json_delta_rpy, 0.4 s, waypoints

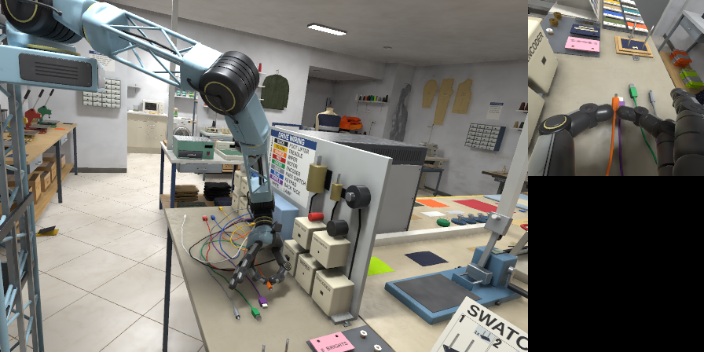R 619 -301 55, -19 -75 -63, -98 12 16, 4, tips 0 -16 159, 30 99 175, 0 11 162, -30 100 175. Base. Camera 230 -982 565, 43 87 -24, 90 -41 11

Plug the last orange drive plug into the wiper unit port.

{"arm": {"position": {"x": -1.1, "y": 0.7, "z": 8.8}, "rotation": {"roll": 0.0, "pitch": 0.0, "yaw": 12.1}, "grip": 0.00, "thumb": {"thumb_x": 0.0, "thumb_y": 10.9, "thumb_z": -6.4}, "index": {"index_x": 0.0, "index_y": -0.6, "index_z": 0.2}, "middle": {"middle_x": 0.0, "middle_y": -17.0, "middle_z": -10.3}, "ring": {"ring_x": 0.0, "ring_y": -0.6, "ring_z": 0.3}}, "base": {"forward": 0.2, "left": 0.0, "turn_left": 0.0}}
